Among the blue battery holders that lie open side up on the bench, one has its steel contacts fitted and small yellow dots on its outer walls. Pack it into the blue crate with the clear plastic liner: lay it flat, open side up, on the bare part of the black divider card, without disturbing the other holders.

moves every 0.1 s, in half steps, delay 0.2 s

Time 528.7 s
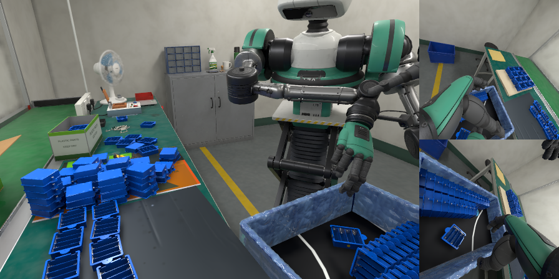C520 R577578391468595505474496404069t515505624i524589625m506589626r490540566l479539560e520528450 L583529364416554492476477594096t515512623i521394624m504394625r487393622l472396602e651571420

R494494523e488476501
R499498508
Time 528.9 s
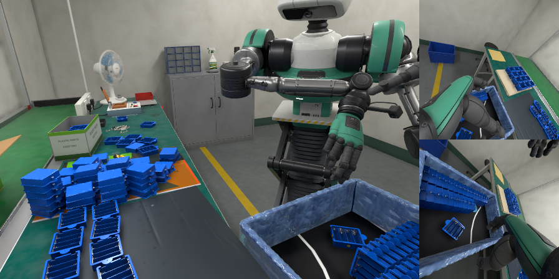C520 R575576397468595505474496404069t515505624i524589625m506589626r490540566l479539560e517524450 L583529364416554492476477594096t515512623i521394624m504394625r487393622l472396602e651571420

hold
hold
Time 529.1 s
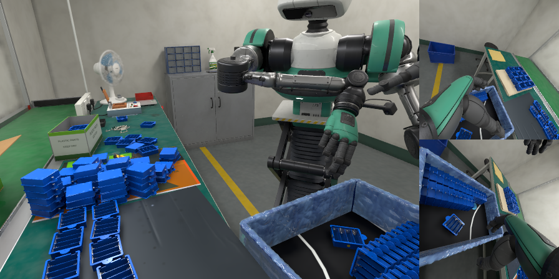C520 R575575399468594505474496404069t515505624i524589625m506589626r490540566l479539560e516523450 L583529364416554492476477594096t515512623i521394624m504394625r487393622l472396602e651571420

hold
hold
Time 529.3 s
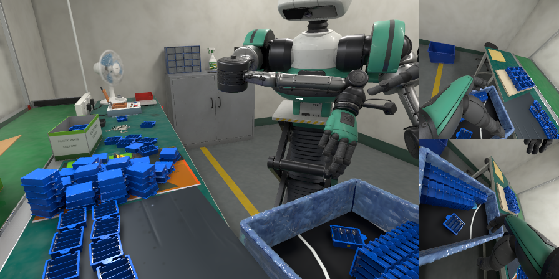C520 R575575399467594506474497404069t515505624i524589625m506589626r490540566l479539560e516523450 L583529364416554492476477594096t515512623i521394624m504394625r487393622l472396602e651571420

hold
hold
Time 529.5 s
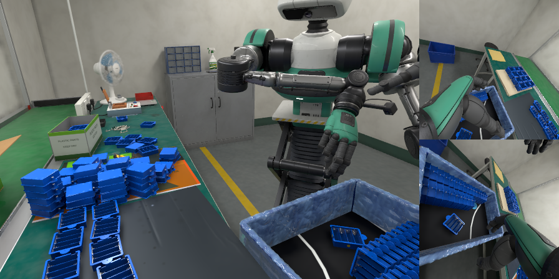C520 R575575399467594506474497404069t515505624i524589625m506589626r490540566l479539560e516523450 L583529364416554492476477594096t515512623i521394624m504394625r487393622l472396602e651571420

hold
hold
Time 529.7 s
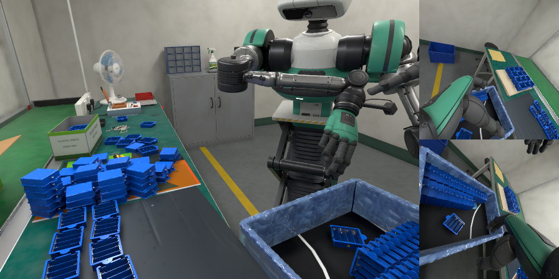C520 R575575399467594506474497404069t515505624i524589625m506589626r490540566l479539560e516523450 L583529364416554492476477594096t515512623i521394624m504394625r487393622l472396602e651571420

hold
hold
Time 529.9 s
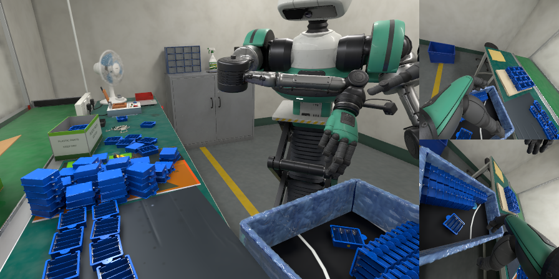C520 R575575399467594506474497404069t515505624i524589625m506589626r490540566l479539560e516523450 L583529364416554492476477594096t515512623i521394624m504394625r487393622l472396602e651571420

hold
hold
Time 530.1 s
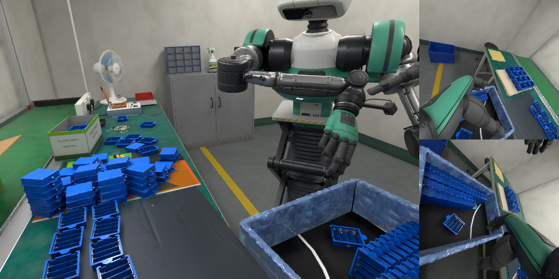C520 R575575399467594506474497404069t515505624i524589625m506589626r490540566l479539560e516523450 L583529364416554492476477594096t515512623i521394624m504394625r487393622l472396602e651571420

done
